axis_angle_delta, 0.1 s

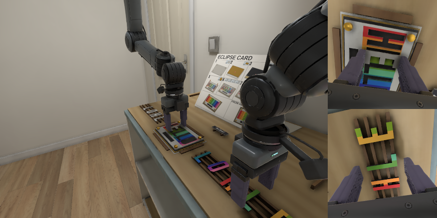R -51 -341 52, 0 0 -100, -99 17 0, 74. L 23 2 43, 0 0 -100, 98 -18 0, 59. Base. Camera -324 -443 348, 51 77 -38, 81 -58 -8

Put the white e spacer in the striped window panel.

left position: 0.1 -0.1 -0.3; gripper: 4.9
base: 0.0 0.0 0.0
